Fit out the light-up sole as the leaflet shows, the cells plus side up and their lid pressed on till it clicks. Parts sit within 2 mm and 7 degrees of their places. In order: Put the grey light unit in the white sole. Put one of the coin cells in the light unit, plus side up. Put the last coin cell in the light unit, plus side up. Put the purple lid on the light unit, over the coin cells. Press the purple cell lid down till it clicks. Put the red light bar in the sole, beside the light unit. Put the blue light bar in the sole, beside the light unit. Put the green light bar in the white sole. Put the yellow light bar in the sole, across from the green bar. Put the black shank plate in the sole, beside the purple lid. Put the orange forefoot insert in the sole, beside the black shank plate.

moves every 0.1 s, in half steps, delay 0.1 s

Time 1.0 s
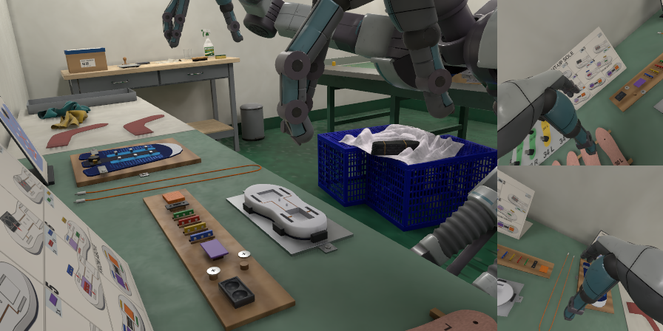C518 R476500489500600499403500476119t521486652i530630654m506630655e515489603 L526517343500600500597500524119t521513652i530370654m506370654e636529311

hold
Li499500500m500502500
Li497500500m500524498
Li494500500m500554482
Li493500499m502566454
Lm503547449
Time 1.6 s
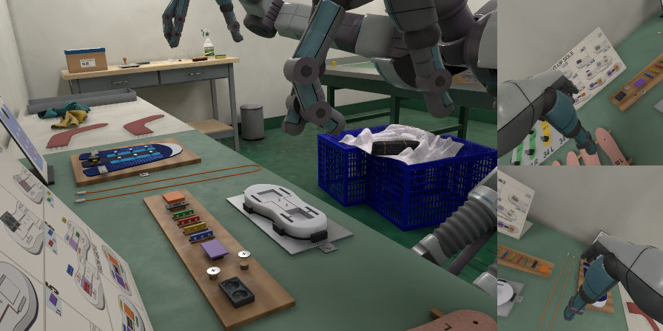C518 R476500489500600499403500476119t521486652i530630654m506630655e515489603 L526517343500600500597500524102t521514652i525371653m506413644e636529311

Lm502520464
hold
Lm500502492
Li499501500m500500494
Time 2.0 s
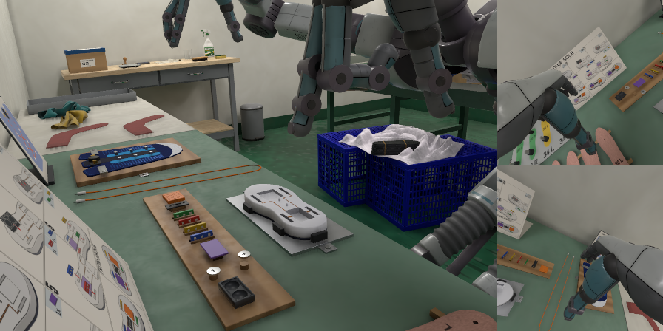C518 R476500489500600499403500476119t521486652i530630654m506630655e515489603 L526517343500600500597500524084t521514652i522374654m508446598e636529311

L495504503t500497501i499504501
L485510509500498500500t500493501i500507500
L470522519500494500500t500490501i500507499
L455536530500492500500t500489500i500508499
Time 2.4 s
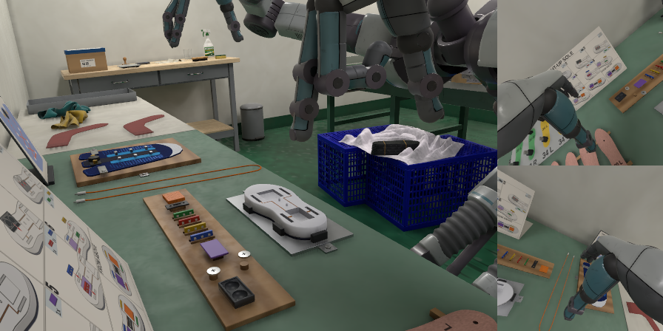C518 R476500489500600499403499476119t521486652i530630654m506630655e515489603 L525518343500600500597500524077t522511653i521381656m508445593e635530311

L444550535500490500500t500490500i500508499
L436558542500490502500t500490500i500509500
L434564543498488501500t500490500i500510495
L436568544498488501500t500490499i501510490
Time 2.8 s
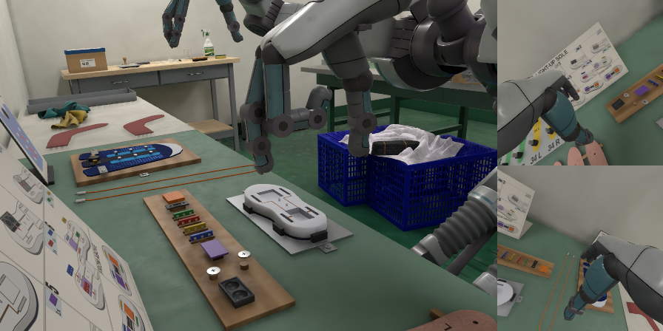C518 R476500489500600500403500476119t521486652i530630654m506630655e515489603 L512529352499600500595500532056t522495653i521394654m508445593e621539313

L438572540500488502500t500490493i502510485
L441574539500488502500t502488485i503509486
L446578536500488502500t502490482i502509491
L448582534500488502500t502493487i501503496
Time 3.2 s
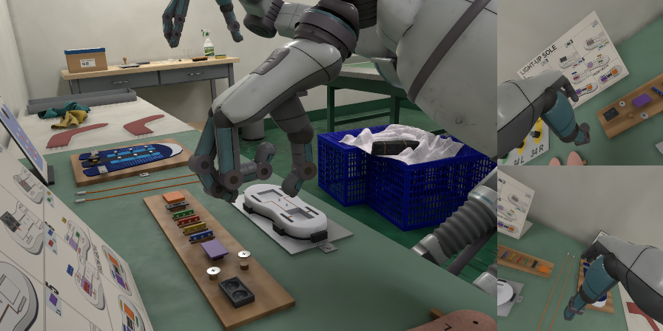C518 R476500489500600500403500476119t521486652i530630654m506630655e515489603 L499544361499600500591501541033t523480643i524408637m508445593e608549318

L455588530498488501500t500495494i500502499
L463590524498488501500i500503500
L475578517500490502500e496532516
L487562509500492500500t500498500
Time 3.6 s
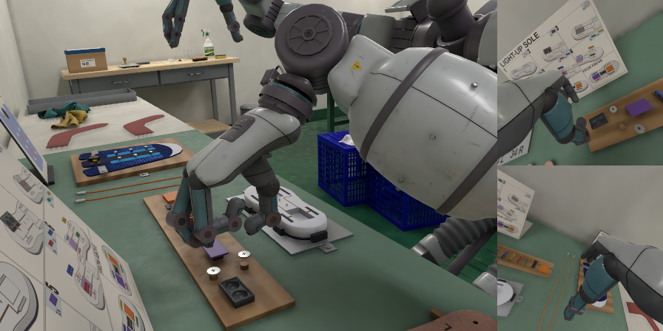C518 R476500489500600499403500476119t521486652i530630654m506630655e515489603 L490563366499600499587501549025t524474633i525413635m508445593e601559324

L497542503t500496500
L500528502500498502500t501497499i501503499m500500499
L500514500t501493498i501507498m500500496
L500506500500500500500t500501500i500499500m501500500
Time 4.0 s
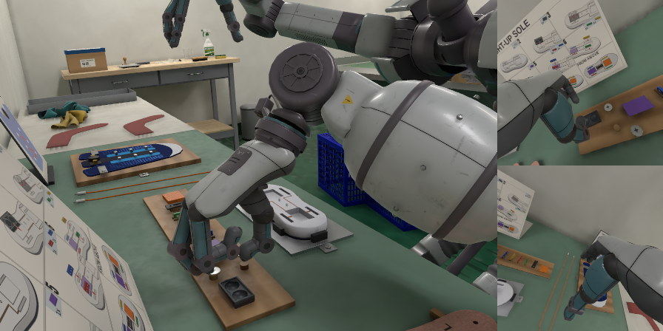C518 R476500489500600499403500476119t521486652i530630654m506630655e515488603 L489571367498600499586502551021t524471633i525414635m508445593e602563325

Lt500500501m500500502
hold
Lm500500501
L505508503
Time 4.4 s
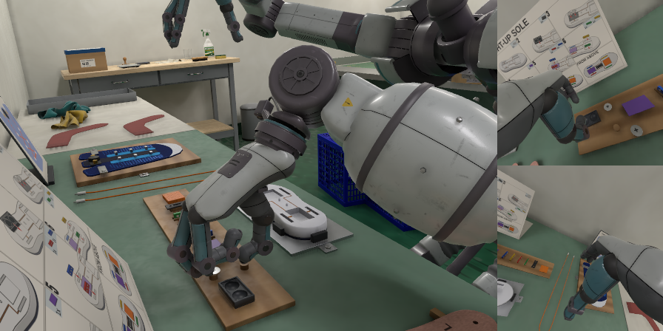C518 R476500489500600499403500476119t521486652i530630654m506630655e515488603 L489571367499600499586502551020t524469634i525414635m508445593e603563325

L512522509500500498500
L512534509
L507538504
L502534500
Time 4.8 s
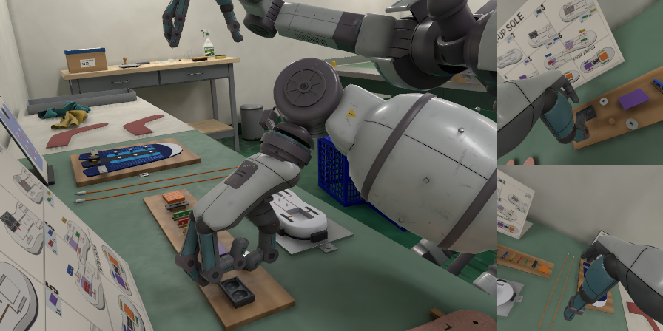C518 R476500489500600499403500476119t521486652i530630654m506630655e515488603 L490575369499600499586501551020t524469634i525414635m509445593e605564325

L500524498
L500516500
L500510500
hold
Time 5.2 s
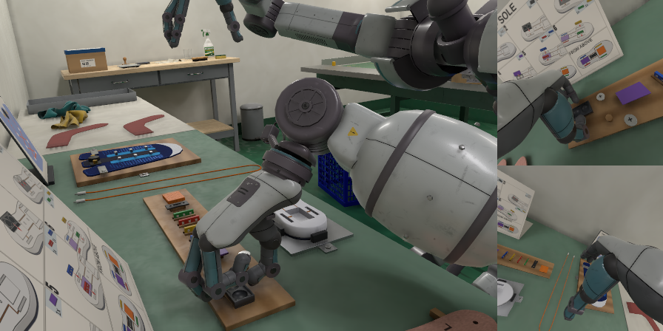C518 R476500489500600499403500476119t521486652i530630654m506630655e515488603 L491581369499600499586501551020t524469634i525414635m509445593e607566325

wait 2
L500500500t500496499i500504500
Lt500495499
Lt500496500i501505500
Li501505500
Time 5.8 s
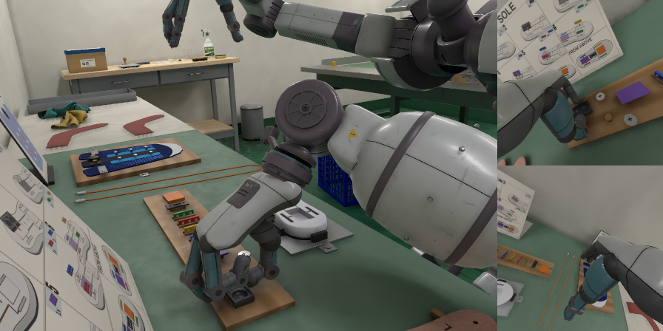C518 R476500489500600499403500476119t521486652i530630654m506630655e515488603 L491582369499600499586501551015t524466633i526417635m509445593e607566326

Lt500499500i501505500
Lt500498500i500505500
Lt500499499i500503499m500500499
Lt501493496i501507496m500500496
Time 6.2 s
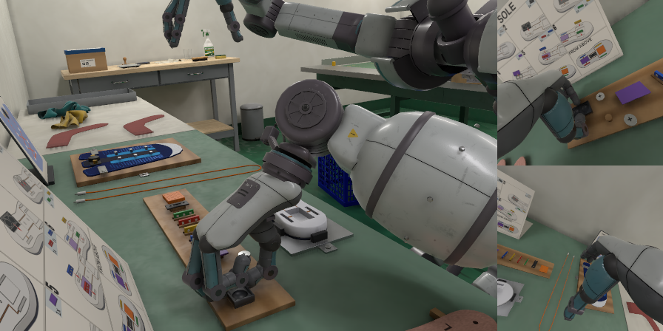C518 R476500489500600499403500476119t521486652i530630654m506630655e515488603 L491582369499600499586501551012t524465634i526421636m509445593e607566326

Lt501487494i502512493
Lt501486494i502513493m500500496
L500492500t501484493i503515493m500500496
L500482500m500500496
